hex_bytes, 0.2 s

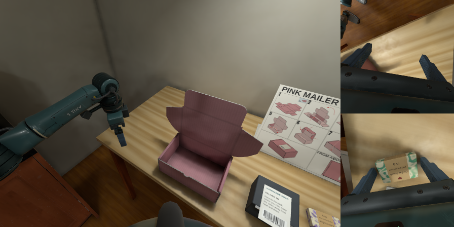R 674 559 147, -2 100 -1, -99 -2 14, 100. L -192 431 399, 1 100 1, -35 0 94, 110. Base. Head 0 40. Camera 573, 0 64 76, 100 0 0

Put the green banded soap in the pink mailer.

7FE80B811800800800504800800800800800800000800800800800800
